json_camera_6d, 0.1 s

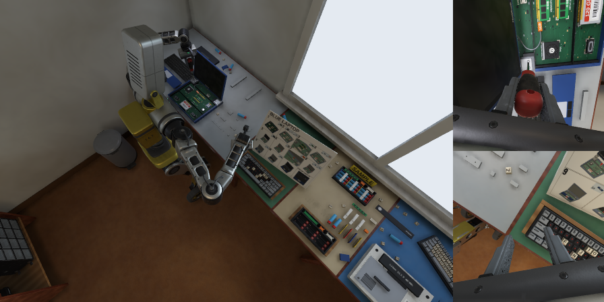R 82 -16 1207, 3 16 99, 100 3 -4, 48. L -245 -591 1451, 3 43 90, -92 36 -14, 32. Base. Camera 1268, -2 -41 -91
{"right": {"position": [0.082, -0.016, 1.207], "rotation": [0.039, -0.986, 0.161, 0.999, 0.034, -0.036], "gripper": 0.048}, "left": {"position": [-0.245, -0.591, 1.451], "rotation": [0.385, 0.828, -0.407, -0.922, 0.361, -0.138], "gripper": 0.032}, "base": [0.000, 0.000, 0.000]}

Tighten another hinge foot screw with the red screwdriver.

{"right": {"position": [0.081, -0.016, 1.207], "rotation": [0.039, -0.986, 0.161, 0.999, 0.034, -0.035], "gripper": 0.048}, "left": {"position": [-0.245, -0.591, 1.451], "rotation": [0.762, 0.573, -0.301, -0.646, 0.702, -0.299], "gripper": 0.029}, "base": [0.000, 0.000, 0.000]}
